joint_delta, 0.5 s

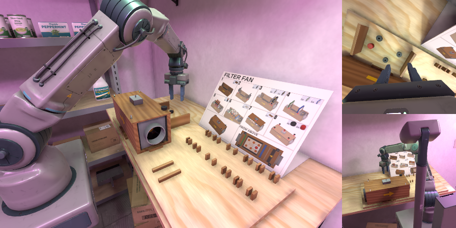R joints 12 47 50 79 -36 71 10, 624 172 152, -1 0 -100, 51 -86 0, 46. Torso joints 591. Base. Camera 210 -458 416, 46 78 -42, 85 -53 -4

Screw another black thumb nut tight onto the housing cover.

R510578520534409444288500 B500500500
